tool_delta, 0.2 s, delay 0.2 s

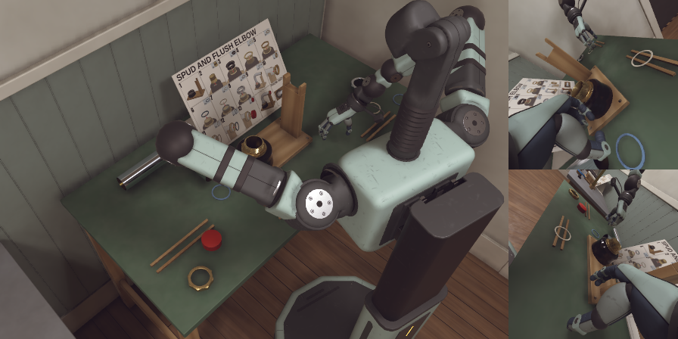R 259 1137 1039, 0 100 -1, -98 0 -18, 68, tips 13 -1 104, 20 79 106, 5 79 105, -8 34 55. L -83 1134 883, 1 100 4, -60 3 -80, 13, tips 14 -21 91, 14 -56 92, 6 -37 62, -8 -34 55. Base. Camera 2013, 0 79 62, 100 0 0

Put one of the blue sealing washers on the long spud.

R499500501t500500500i500499500m500500500 L491490557496503534494t500497499i501505499m500500500r500500499 B500500500
